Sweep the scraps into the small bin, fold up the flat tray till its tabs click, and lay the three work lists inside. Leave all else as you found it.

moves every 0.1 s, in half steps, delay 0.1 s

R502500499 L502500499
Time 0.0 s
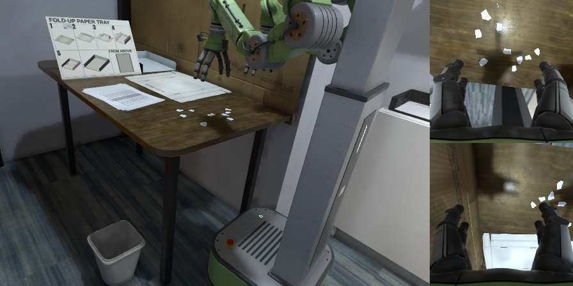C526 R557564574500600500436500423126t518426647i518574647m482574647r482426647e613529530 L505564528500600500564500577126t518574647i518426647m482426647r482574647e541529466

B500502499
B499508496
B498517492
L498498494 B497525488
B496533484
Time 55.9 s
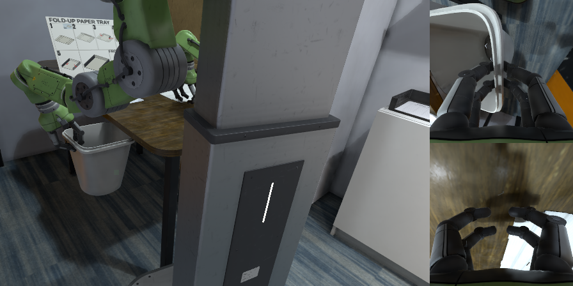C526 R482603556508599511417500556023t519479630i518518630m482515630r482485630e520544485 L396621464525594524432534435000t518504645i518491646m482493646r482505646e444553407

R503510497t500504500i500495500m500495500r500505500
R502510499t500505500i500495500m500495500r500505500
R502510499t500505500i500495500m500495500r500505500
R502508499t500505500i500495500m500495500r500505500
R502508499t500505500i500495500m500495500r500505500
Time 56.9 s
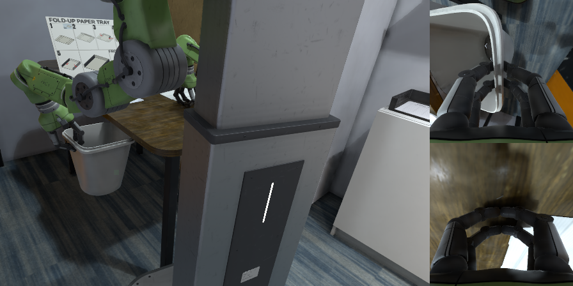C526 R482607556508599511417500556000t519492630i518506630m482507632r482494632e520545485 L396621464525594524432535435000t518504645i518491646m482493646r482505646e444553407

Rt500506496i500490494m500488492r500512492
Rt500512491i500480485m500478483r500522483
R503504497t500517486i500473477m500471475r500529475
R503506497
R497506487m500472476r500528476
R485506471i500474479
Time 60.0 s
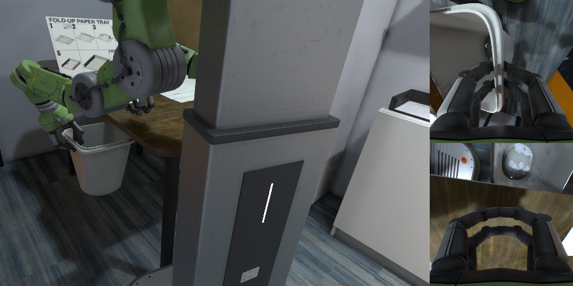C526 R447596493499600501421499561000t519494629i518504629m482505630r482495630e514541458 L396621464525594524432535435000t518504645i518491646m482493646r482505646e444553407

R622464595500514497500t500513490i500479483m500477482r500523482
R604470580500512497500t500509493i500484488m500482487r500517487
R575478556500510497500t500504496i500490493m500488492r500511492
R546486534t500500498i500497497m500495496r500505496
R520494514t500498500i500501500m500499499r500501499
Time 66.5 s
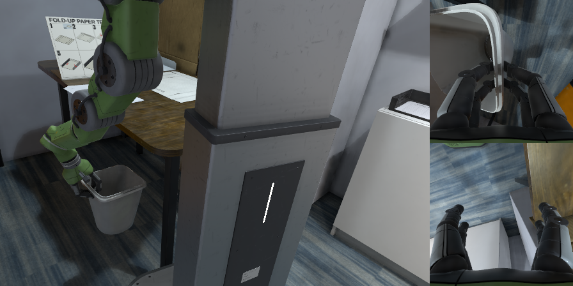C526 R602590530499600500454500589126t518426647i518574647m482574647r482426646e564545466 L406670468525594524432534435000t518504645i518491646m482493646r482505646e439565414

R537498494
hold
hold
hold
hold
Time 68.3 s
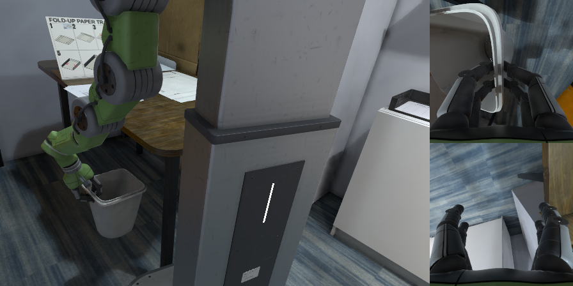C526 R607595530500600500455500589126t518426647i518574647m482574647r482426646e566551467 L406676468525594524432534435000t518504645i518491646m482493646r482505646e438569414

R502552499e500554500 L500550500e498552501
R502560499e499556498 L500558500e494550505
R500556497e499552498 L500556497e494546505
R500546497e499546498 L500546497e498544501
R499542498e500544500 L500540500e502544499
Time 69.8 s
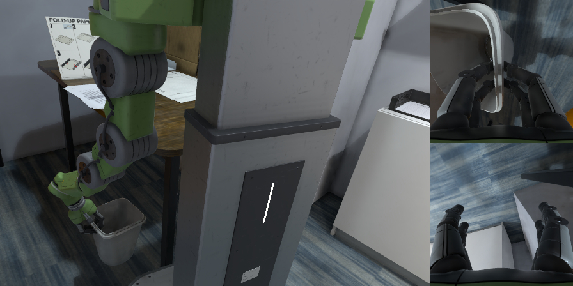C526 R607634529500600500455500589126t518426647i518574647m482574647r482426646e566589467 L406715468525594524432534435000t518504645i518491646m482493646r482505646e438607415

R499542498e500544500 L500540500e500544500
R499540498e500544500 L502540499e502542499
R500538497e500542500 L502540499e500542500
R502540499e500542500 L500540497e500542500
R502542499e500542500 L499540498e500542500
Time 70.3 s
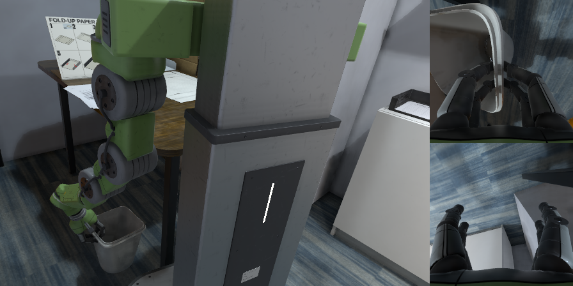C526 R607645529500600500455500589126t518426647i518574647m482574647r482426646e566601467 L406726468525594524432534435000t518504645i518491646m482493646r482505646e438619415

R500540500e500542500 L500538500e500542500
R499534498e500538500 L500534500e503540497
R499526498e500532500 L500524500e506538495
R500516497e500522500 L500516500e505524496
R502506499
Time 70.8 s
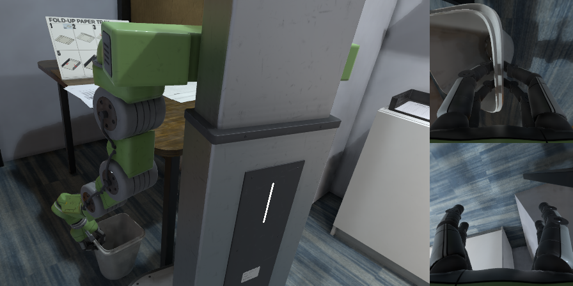C526 R607655529500600500455500589126t518426647i518574647m482574647r482426646e566611467 L406735468525594524432534435000t518504645i518491646m482493646r482505646e438630414

Lt499472481r501462474
hold
hold
hold
L499512498
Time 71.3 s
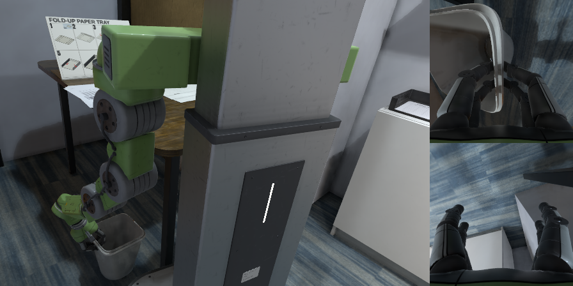C526 R607655529500600500455500589126t518426647i518574647m482574647r482426646e566612467 L406736468525594524432534435000t518504645i518491646m482493646r482505646e438631414

L499526498
L500532500
L502532499
L500532497
L499530498
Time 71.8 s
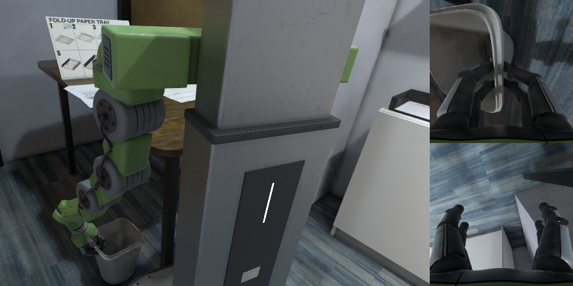C526 R607655529500600500455500589126t518426647i518574647m482574647r482426646e566612467 L406743468525594524432535435000t518504645i518491646m482493646r482505646e434631418

L498516501
L500504500
hold
hold
L502500499498500501500t500478487i501535475m501537474r501470482
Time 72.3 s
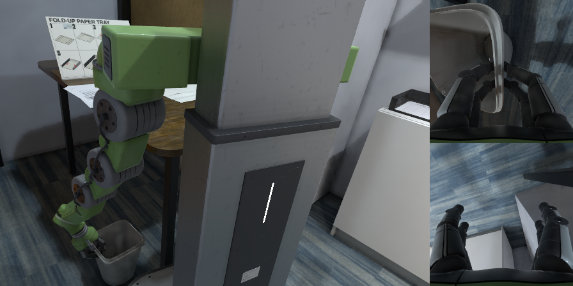C526 R607655529500600500455500589126t518426647i518574647m482574647r482426646e566612467 L406747468525594524432535435000t518504645i518492646m482493646r482505646e429629422

Lt500492496i500514493m500514493r500489495
Lt500501500i500499500m500499500r500500501
Lt500501500r500501500
Lt500501500i500499500m500499500r500502500
Lt500502499i500499499m500499499r500502499
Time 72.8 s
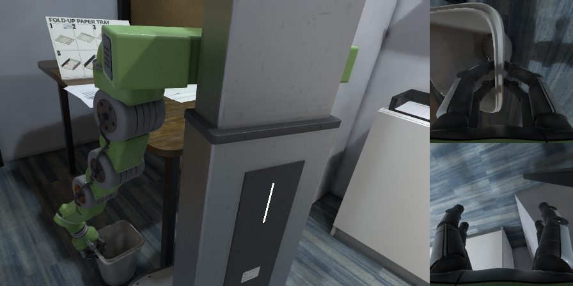C526 R607655529500600500455500589126t518426647i518574647m482574647r482426646e566612467 L406747468524594523432534435001t518506646i518489647m482490647r482507647e430629421

Lt500506499i500495499m500496499r500507499
Lt500514500i500488500m500489499r500514500
Lt500517501i500484501m500485500r500517500
Lt500518501i500482501m500483500r500518500
Lt500517500i500482500m500482500r500518500
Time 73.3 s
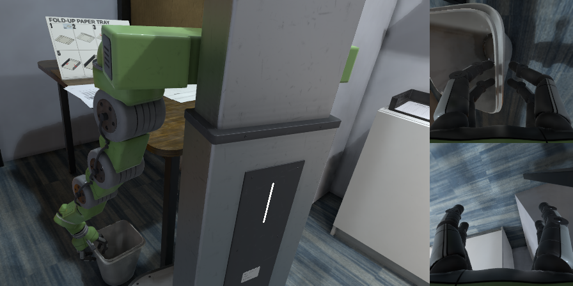C526 R607655529500600500455500589126t518426647i518574647m482574647r482426646e566612467 L406747468524594523432534435030t518522646i518476647m482478646r482522646e430629422

Lt500517500i500481500m500482500r500518500
Lt500517500i500481500m500482500r500518500
Lt500518500i500481500m500481500r500518500
Lt500518500i500482500m500481500r500518500
Lt500517500i500482500m500481500r500519500
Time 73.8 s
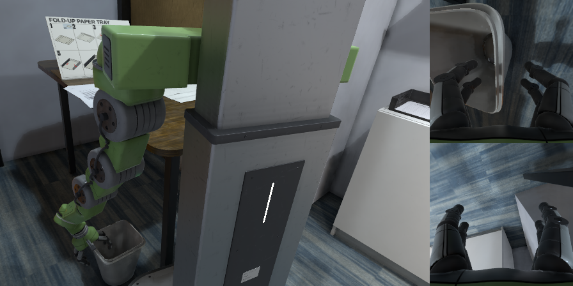C526 R607655529500600500455500589126t518426647i518574647m482574647r482426646e566612467 L406747468524594523432534435087t518550646i518448647m482451647r482549647e430629422

Lt500516501i500482500m500482500r500519500
Lt500515500i500487499m500485499r500516499
Lm500491500r500510500
Lm500496500r500504500
Li500499500
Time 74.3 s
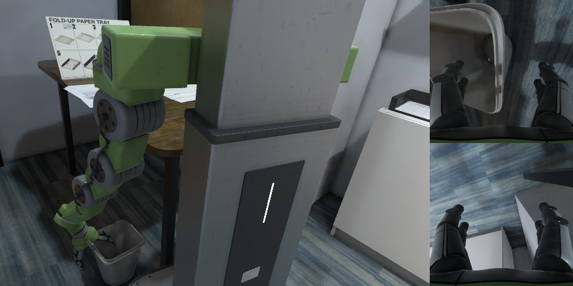C526 R607655529500600500455500589126t518426647i518574647m482574647r482426646e566612467 L406747468524594523432534435126t518573647i518427647m482426646r482574646e430629422

hold
L499496498
L496482495
L492466491
L488448486
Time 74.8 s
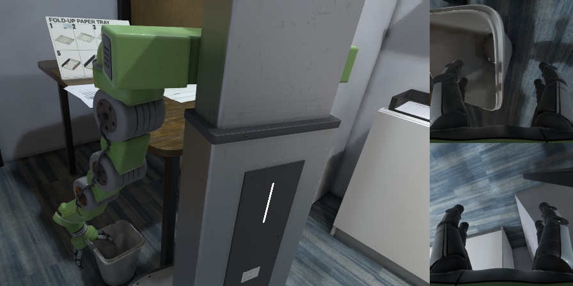C526 R607655529500600500455500589126t518426647i518574647m482574647r482426646e566612467 L405744467524594523432534435126t518574647i518426647m482426647r482574647e431630420

L483434483
L474418480
L466404476
L456386474
L448370471
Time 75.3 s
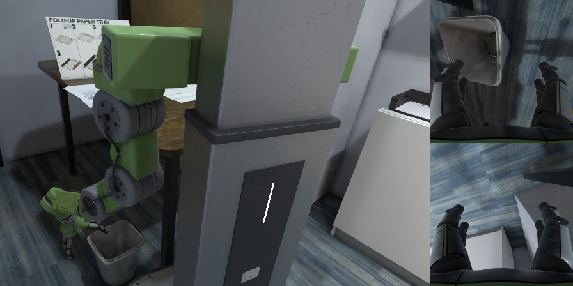C526 R607655529500600500455500589126t518426647i518574647m482574647r482426646e566612467 L399724462524594524432534435126t518574647i518426647m482426647r482574647e440629410

L443362468
L441362466
L441362466
L440360467
L441362469
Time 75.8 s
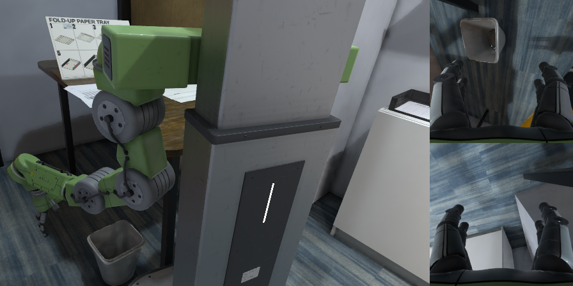C526 R607655529500600500455500589126t518426647i518574647m482574647r482426646e566612467 L384687454523594524432534435126t518574647i518426647m482426647r482574647e439619406

L445368471
L452386473
L459406477
L470430484
L481452490
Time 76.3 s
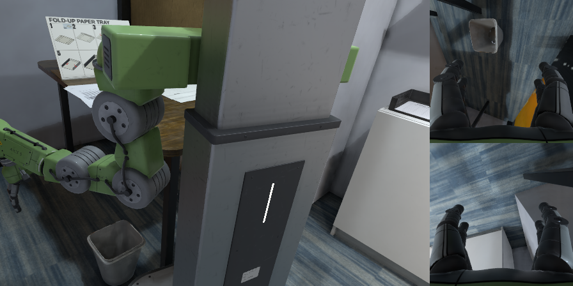C526 R607655529500600500455500589126t518426647i518574647m482574647r482426646e566612467 L371657447524594524432534435126t518574647i518426647m482426647r482574647e430604407

L492476494
hold
L499498498
hold
hold
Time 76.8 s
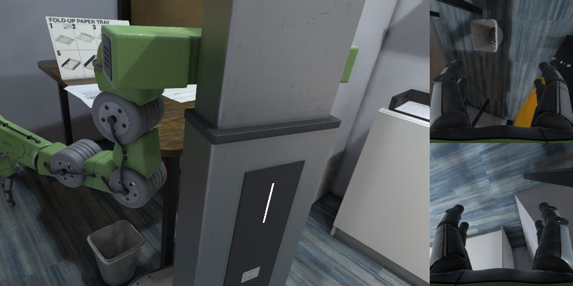C526 R607655529500600500455500589126t518426647i518574647m482574647r482426646e566612467 L369653446524594523432534435126t518574647i518426647m482426647r482574647e427600407

R499496498 L502494499
R500486497e499488498 L502486499e502484499
R502476499e500476500 L502476499e500474500
R502468499e500468500 L502468499e500466500
R500462500e500462500 L502462499e500460500
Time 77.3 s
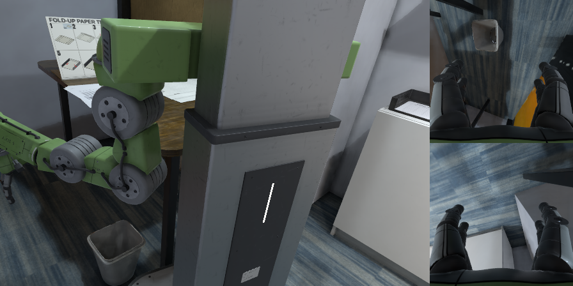C526 R607651529500600500455500589126t518426647i518574647m482574647r482426646e566608467 L370648446524594523432534435126t518574647i518426647m482426647r482574647e427595407

R500452500e500452500 L500452500e500454500
R500444500e500448500 L499446498e498450501
R500442497e500446500 L499442498e500446500
R500446497e500450500 L502446499e500448500
R502450499e500452500 L502448499e500452500
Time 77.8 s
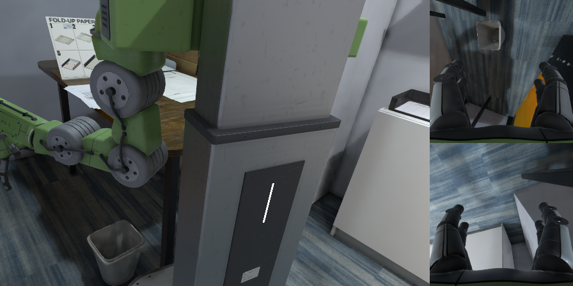C526 R607638529500600500455500589126t518426647i518574647m482574647r482426646e566597467 L369636446524594523432534435126t518574647i518426647m482426647r482574647e427584407

R500452500e500454500 L502452499e500454500
R500454500e500454500 L500454500e500454500
R502454499e500454500 L499454498e500454500
R502454499e500454500 L500454497e500454500
R500452497e499454498 L502454499e500454500
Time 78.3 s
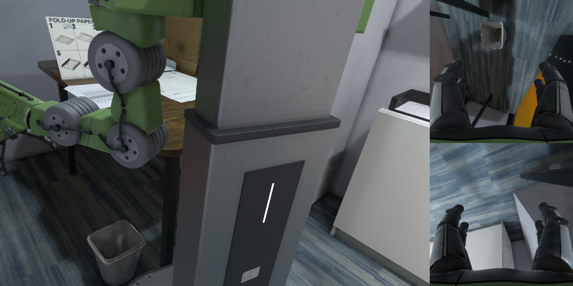C526 R607625529500600500455500589126t518426647i518574647m482574647r482426646e566584467 L369623446524594523432534435126t518574647i518426647m482426647r482574647e427572407

R499452498e499454498 L502454499e500454500
R500454500e500456500 L500454500e500456500
R502458499e500458500 L500456500e500458500
R502458499e500458500 L502458499e500458500
R502456499e500458500 L500456497e500458500
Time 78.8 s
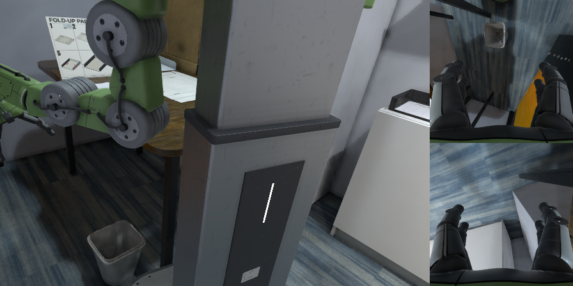C526 R607613529500600500455500589126t518426647i518574647m482574647r482426646e566572467 L370611446524594523432534435126t518574647i518426647m482426647r482574647e427560407

R500456500e500458500 L500456497e500458500
R499458498e499460498 L502458499e500458500
R500456497e499458498 L502458499e500458500
R500458497e500458500 L500456500e498458501
R502460499e500460500 L499458498e498460501
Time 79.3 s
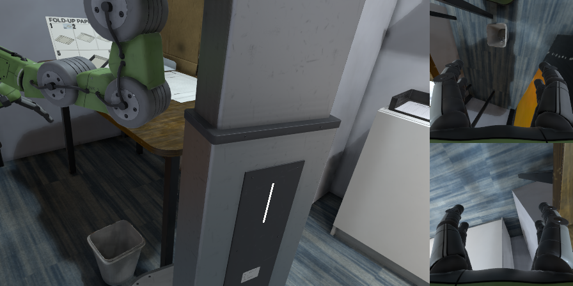C526 R607602529500600500455500589126t518426647i518574647m482574647r482426646e566561467 L370600446524594523432534435126t518574647i518426647m482426647r482574647e427548407

R502460499e500460500 L502460499e500460500
R502458499e500460500 L502460499e500460500
R500460500e500462500 L502460499e500460500
R500468500e499466498 L500468497e500466500
R500478497e499472498 L500478497e500472500
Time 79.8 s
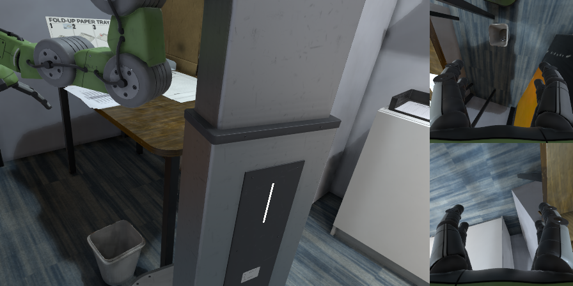C526 R607591530500600500455500589126t518426647i518574647m482574647r482426646e566548467 L370589446524594523432534435126t518574647i518426647m482426647r482574647e427536407

R500486497e499484496 L499486498e500484500
hold
hold
R490498504500494500500 L509498508500496500500
R475498508500484500500 L519498518498492501500
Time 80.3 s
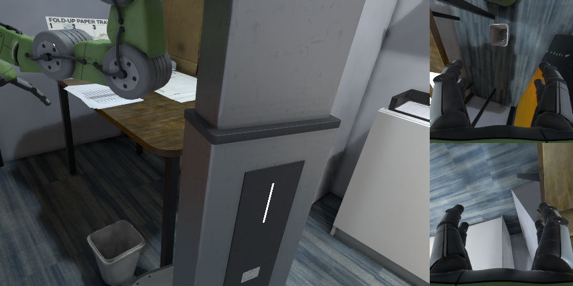C526 R606589529500600500454500589126t518426647i518574647m482574647r482426646e566546467 L370587446524594523432534435126t518574647i518426647m482426647r482574647e427534407

R456498517500474500500 L530498532497486500500
R440496523501464502500 L539496545494482500500
R421496531501452502500 L551498559493476501500
R405498537500442500500 L560498569493472501500
R394498542500434500500 L572498583493466501500
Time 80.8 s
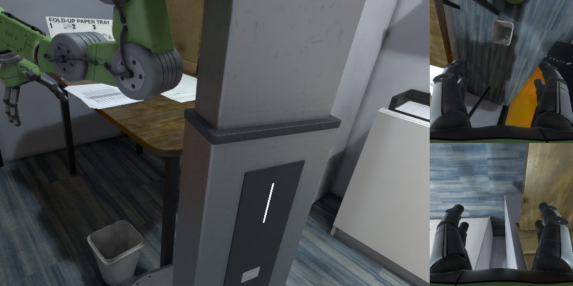C526 R591589536500600500428500569126t518426647i518574647m482574647r482426646e561547468 L380587458519595522444530422126t518574647i518426647m482426647r482574647e434534409

R389496543501432502500 L580498595492462499500
R388496545501432502500 L584498599490460501500
R388496545498432501500 L585496601490460501500
R386496546498430501500 L588498601490460501500
R388496545501430502500 L585498601492460499500
